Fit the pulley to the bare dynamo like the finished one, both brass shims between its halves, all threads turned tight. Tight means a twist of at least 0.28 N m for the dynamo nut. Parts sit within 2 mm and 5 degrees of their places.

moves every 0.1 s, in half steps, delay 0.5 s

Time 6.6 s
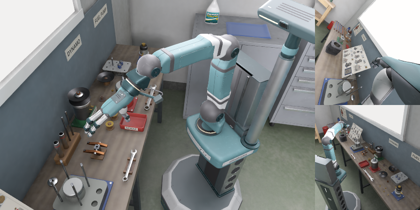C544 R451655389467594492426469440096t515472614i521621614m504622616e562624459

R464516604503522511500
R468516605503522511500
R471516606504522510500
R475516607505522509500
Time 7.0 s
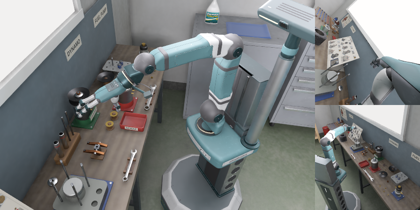C544 R442658407458591496422462450096t515472614i521621614m504622616e566624460

R481518607504522507500
R488518609506522506500
R491518609507520504500
R494520609508520503500
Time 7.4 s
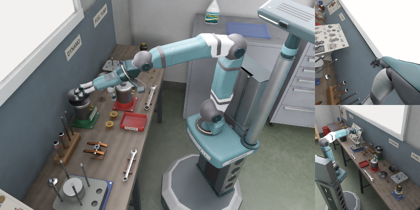C544 R435662429451587504419456463096t515472614i521621614m504622616e569624460

R499520609507522502500
R505522609507522499500
R509524608507520499500
R514526606509520497500
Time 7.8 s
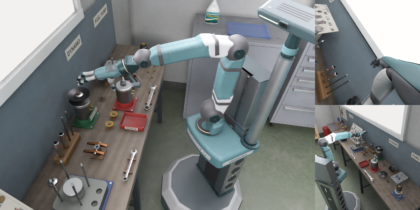C544 R431665452448584515416453474096t515472614i521621614m504622616e570624458

R518526605509520495500
R522528604507520493500
R526532602509518492500
R531534601509518492500
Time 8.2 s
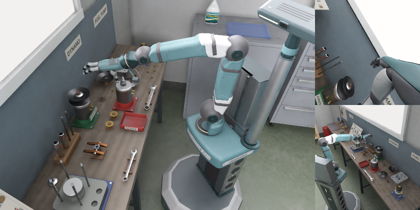C544 R432670474451583527413454485096t515472614i521621614m504622616e569624457

R534536598507518490500
R536542595507516487500
R541546591507516487500
R542550587507514487500
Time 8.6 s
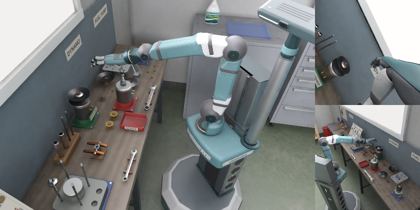C544 R437676496460584538409459495096t515472614i521621614m504622616e567624456

R540550576506512489500
R525530546504508493500
R512510519
hold
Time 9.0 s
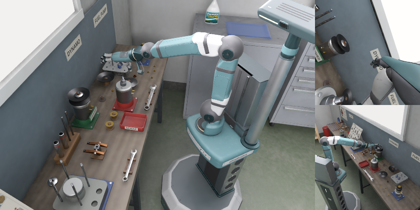C544 R445685516472584546406466504096t515472614i521621614m504622616e563624457

hold
hold
R501504504
R516530529502504493500
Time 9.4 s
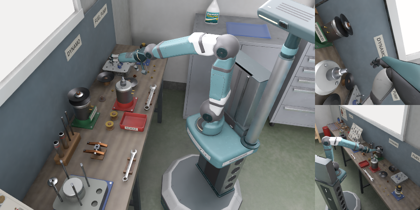C544 R451692526479584550405471509096t515472614i521621614m504622616e561623458

R530558554504508487500
R523570567506506486500
R507572571506504486500
R493574573506502486500
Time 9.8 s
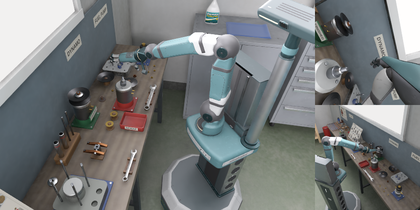C544 R451692527479584550405471509096t515472614i521621614m504622616e561624458

R486576572504502487500
R485580562504500487500
R488582551506498489500
R492576535506496492500
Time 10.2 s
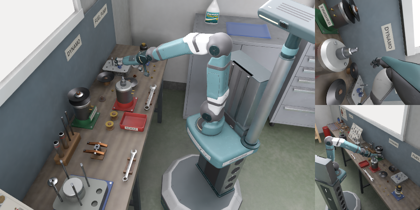C544 R455706540490584554403480512096t515472614i521621614m504622616e552624465

R497568523506496494500
R498552510504496496500
R499538504
R500520500
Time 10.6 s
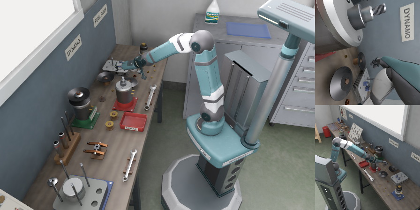C544 R452724554498583556401489511096t515472614i521621614m504622616e537629478

hold
hold
hold
R500516497
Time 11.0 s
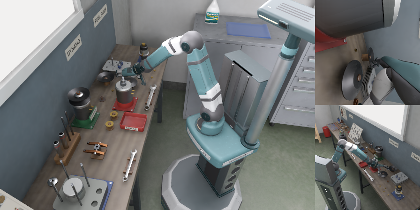C544 R452736557499581559401493509096t515472614i521621614m504622616e530634484

R500530497501498499500
R501536499
R501532499500500500500
R501526499
R500520500
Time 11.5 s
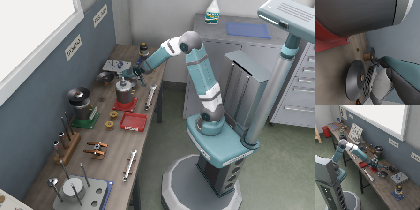C544 R452737557499581559401492509096t515472614i521621614m504622616e530634485

hold
hold
hold
R499500499t500505503i500495504m500494504
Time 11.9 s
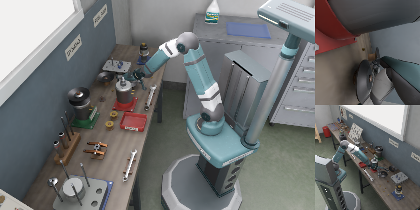C544 R452745557499581559401493508096t515472614i521621614m504622616e526637488

hold
R500500500i500494504m500494504
Rt500503501i500497501m500494503
Ri500499500m500495503
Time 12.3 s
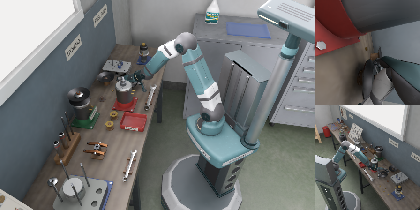C544 R452746557499581559401493508096t515472614i521621614m504622616e526637488

Rt500502501m500495503
Rt500503502m500496503
Rm500495503
Rt500503502m500495502
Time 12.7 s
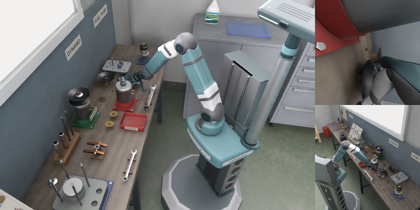C544 R452746557499581559401493508096t515478617i521616618m504615621e526637488

Rm500494501
Rt501505503m500495500
Rt501500500m500495500
Rt500505501i500497501m500499500
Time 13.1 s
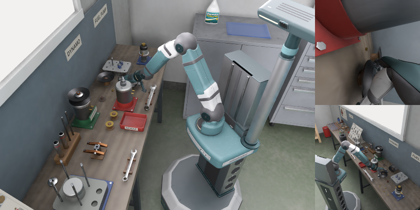C544 R452746557499581559401493508096t515481619i521616618m504609625e526637488

Rt500517504i500490504m500495501
Rt500528505i500484505m500491501
Rt500528504i500484505m500488501
Ri500484505m500487501
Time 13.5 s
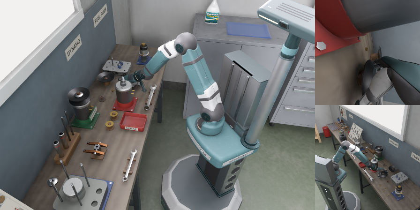C544 R452746557499581559401493508096t515483620i521615618m504603625e526637488

Rm500486501
Rt500521503
hold
hold
hold
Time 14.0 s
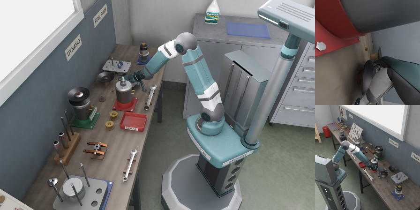C544 R452746556499581559401493508096t515492623i521611620m504603625e526637488

hold
hold
hold
hold
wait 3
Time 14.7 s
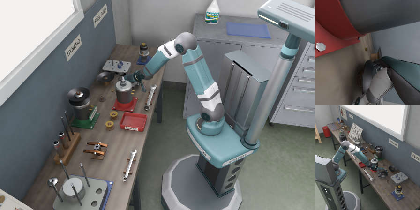C544 R452746556499581559401493508096t515492623i521612619m504603625e526637488

Rt499520502i500482506m501483501
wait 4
R500500500490508501500
R500500500477516502500t498519502i499481506
R500500500474520502500
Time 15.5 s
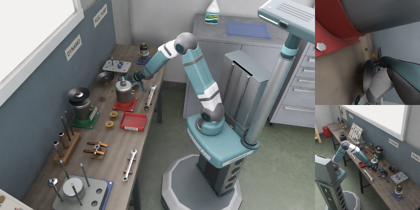C544 R452746556499581559401493508096t515492623i521614619m504605625e526637488

R500500500476520504500
R497500500476522507500
R497500500474524508500
R497500500474526508500
R497502500476528509500
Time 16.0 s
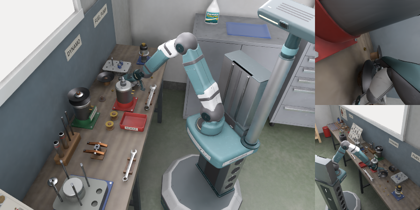C544 R453746556503588548402493519096t514492623i522613619m504605625e526637488

R497502500480524508500
R497502500484518507500t502519502m501482501
R497502500487516507500
R499502501489516508500
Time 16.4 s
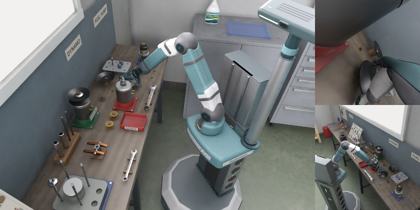C544 R453746555505595530407494537096t513492623i522612620m504605625e526637489

R499502501489516508500
R497502500487516507500
R497502500489516508500t500517502i497484504m501481502
R499502501489516508500
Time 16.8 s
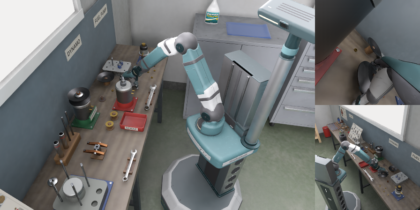C544 R452746554503598517414494551096t515493624i522611620m504605625e526637489

R499502501489516508500
R499502501489516508500
R499502501489516508500t497517501m503480501
R499502499491514508500
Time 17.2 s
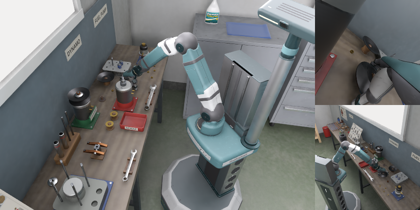C544 R452746553499600509421494561096t516493624i522611620m503605625e526637489

R500500500499504504500
R500498500506496500500t496515501
R500498500509492497500
R500496500510490499500t495515501m502482502
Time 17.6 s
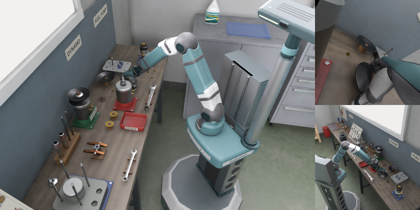C544 R451746553494600502429494571096t517494624i522610620m503605625e526637490

R500494500510490499500
R500496500508492500500t494515501m502480502
R500496500508494500500m503478501
R500496500506496500500
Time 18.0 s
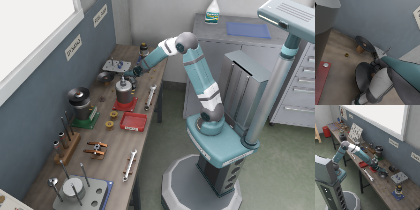C544 R451746553492600504429492570096t517494624i522611620m504605625e527637489

R500498500503498500500m503479502
Rm502480502
hold
Rm502478501
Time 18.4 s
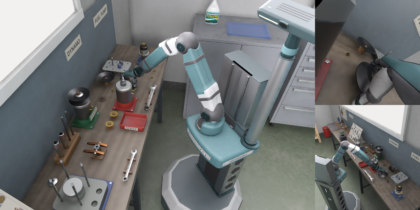C544 R452745553492599510425488565096t515495624i522611620m504606625e527637489

R500496500
R500484500
R500468497t498515501i497484504m502479501
R500450497501498499500
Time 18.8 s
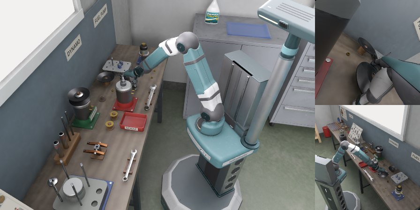C544 R452745553492599511424487564096t514495624i522611620m504606625e527636489

R500436497
R500422492501496499500
R499410484501496499500
R499406473503494500500
R499406465503492500500
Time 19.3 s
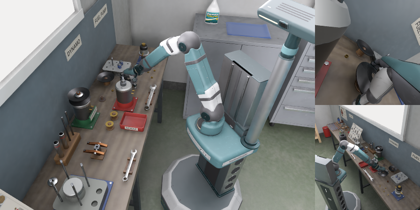C544 R452739553493599511424487563096t514495624i522611620m504606625e530634486

R498412452501490499500
R496422438501488499500
R496436424501484499500t499515501i496484504m502479502
R496450412501482499500
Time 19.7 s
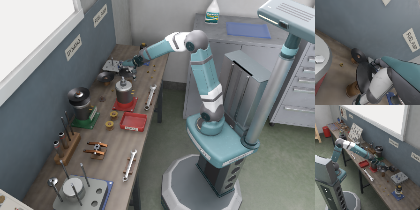C544 R451721550493599513422487561096t514495624i522611620m504606625e538629478

R495470408501480499500
R495490408501480499500
R494508419501482499500
R494518433500486500500
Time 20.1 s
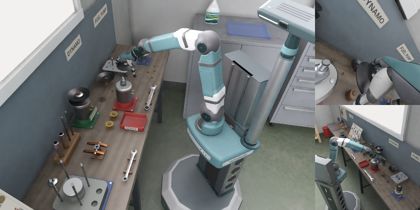C544 R451704537492599514416486553096t514495624i522611620m504606625e548625468

R495522455499490499500
R496522473
R499514487500498500500
R500504494
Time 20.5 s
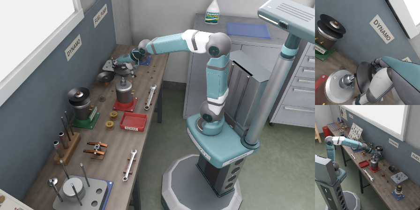C544 R450700518491599514409486540096t515495624i521611620m504606625e555624461

R500500497500500500500
hold
hold
R500498500
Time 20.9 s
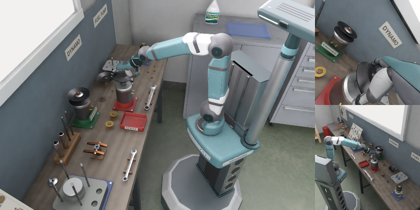C544 R450705512491599514407487535096t515495624i521611620m504606625e556624461

R500504500501498499500
R500516500504496499500
R501524501504496499500
R501526501
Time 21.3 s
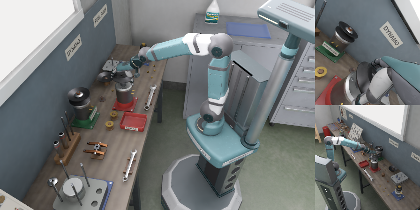C544 R450705512491599514407487535096t515495624i521611620m504606625e556624461

R500520500
R500514500
R500510500
R500510500
R500508500t496515501i498484504m502478501
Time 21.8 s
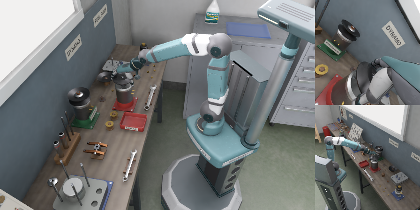C544 R450709512492598516406487533096t515495624i521611620m504606625e554624462

R500506500
R500508500
R500508500m502479501
R500506500
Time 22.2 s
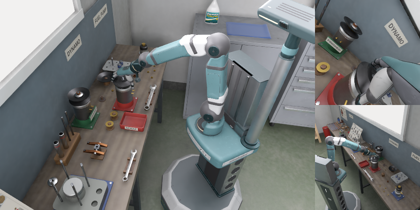C544 R450712512492598516406487533096t515495624i521611620m504606625e552624462

hold
hold
hold
R500500500t498507501i499492503m501490502
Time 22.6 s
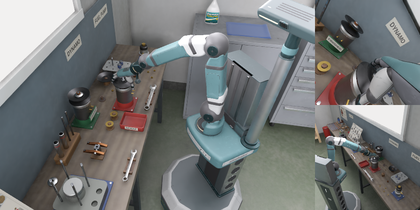C544 R450714512492598516406487533096t515495624i521611620m504606625e552624463

Rt500499500i500500501m500500501
Rt500498500i500502499m500502499
Rt500497500i500503497m500503498
Rt500491497i499509492m501508493
Rt500481490i499514489m501515489
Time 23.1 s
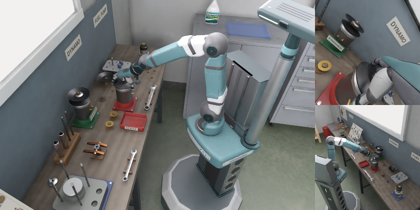C544 R450715512492598516406487533096t515494624i521611620m504606625e551624463

Rt503480487i500513491m501513490
Rt501489492i500506496m500505496
Rt499499498i500499502m500500501
Ri500494506
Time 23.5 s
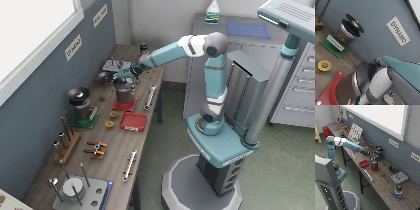C544 R450715512491598516406487533096t515487623i521616616m504612623e551624463

Rt499501501i500493506m500499501
hold
hold
Rt500501500
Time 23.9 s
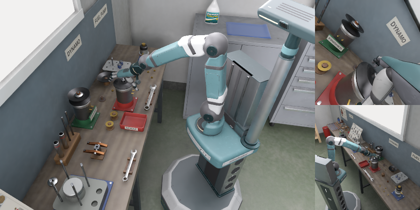C544 R450715512491598516406487533096t516470612i521628608m504622615e551624463

hold
hold
Rt500499500
Rt500499500
hold
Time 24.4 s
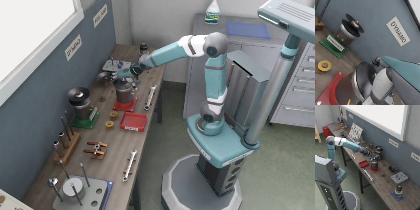C544 R450715512492598516406487533096t515471613i521621614m504621616e551624463

Rt500501500
R500494500
R501482499
R501470499
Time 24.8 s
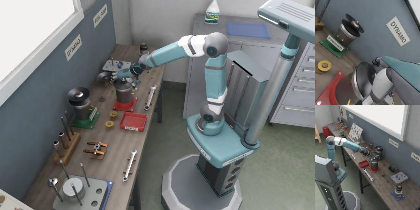C544 R450715512492598516406487533096t515472614i521621614m504621616e551624463

R500460500
R499460501
R500466500
R500474500
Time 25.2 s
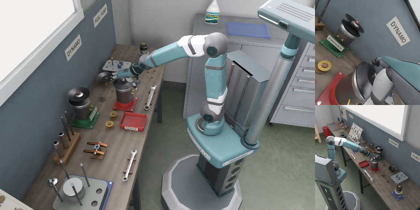C544 R450714512492598516406487533096t514474614i521621614m504621616e552624462

hold
hold
hold
Rt502499500i500499501m500499500
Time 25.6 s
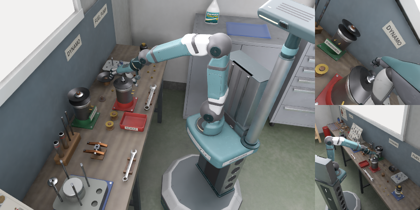C544 R450705512491598516406487533096t513473614i521621614m504621616e555624461

Rt502502503i498496504m499485503
Rt502507506i496491507m500446494
Rt500512507i495487508m501431473
Rt501512506i496488506m502445461
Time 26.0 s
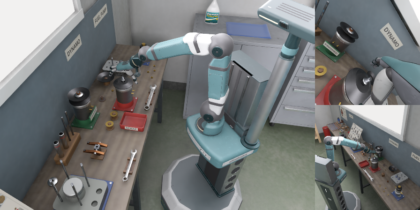C544 R450704512492598516406487533096t513473614i521621614m504621616e556624460

Rt500508503m502475469
Rt500504502m502482473
Rm502485475
Rm502486473
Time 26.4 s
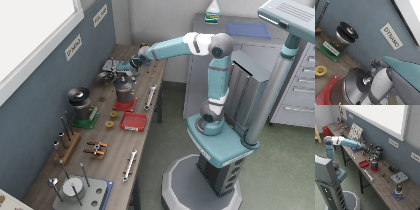C544 R450704512492598516406487533096t515479620i517613621m504569609e556624460

Rm502486470
Rm500496487
R501500507m500499499
R499490504m500500504
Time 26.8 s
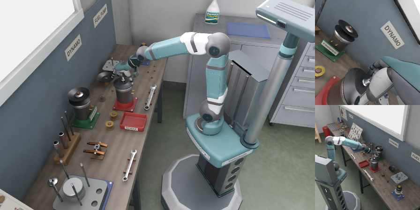C544 R448705513493599515407488533078t515487623i515604624m504558598e554624461

R500474497
R492478480498500507500
R484492457496498513500t500509501i500495501m500500501
R480510436495496518500t500516501i500487501
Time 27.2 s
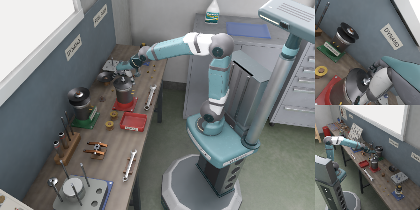C544 R450704512492598515406487533071t515487623i515604624m506544570e556624460

R476524426494494523500t500516498i500488500
R473536420491494522500t500512493i500492498
R470542417488492520500t500513485i500491488
R470550417487492512500t501511488i501489487
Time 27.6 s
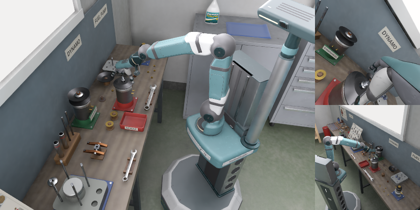C544 R448700507487598514407483532068t515490623i515602625m506544574e559624459

R469554422484492501500t500508500i501490496m500500499
R469558424480496491500t500500499i500498492m500500501
R469562430478498483500t499499496i500499493
R474562442478502480500t500499493m500500501
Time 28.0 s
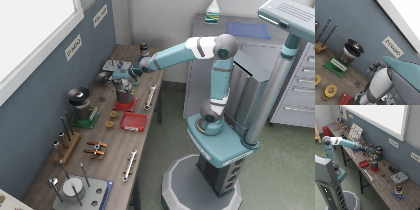C544 R442707491471595508409470530040t516510617i515586623m506544574e558624459

R480558456478506480500
R486552469482510484500i500501499
R491544479486510486500
R495536489490508490500
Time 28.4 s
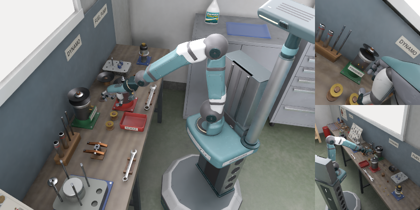C544 R436720475476597494407479530030t516516611i516577610m506544575e547625460

R496528496493506496500
R500516497496504499500
hold
hold
